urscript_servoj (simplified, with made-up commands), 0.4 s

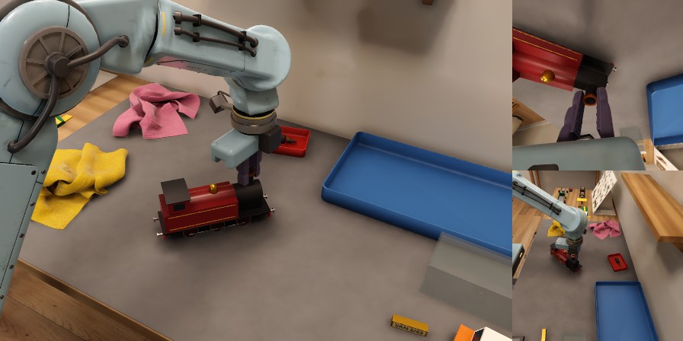R joints 10 28 0 90 -21 74 68, 577 -96 101, 0 0 -100, 99 -16 0, 19. Torso joints 358. Base. Camera 56 -373 563, 70 36 -62, 47 -88 2
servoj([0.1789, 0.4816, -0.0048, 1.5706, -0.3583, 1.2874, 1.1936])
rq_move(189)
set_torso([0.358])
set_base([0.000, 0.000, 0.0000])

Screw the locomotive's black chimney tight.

servoj([0.0348, 0.4844, -0.2358, 1.5816, -0.2349, 1.2887, 1.9810])
rq_move(255)
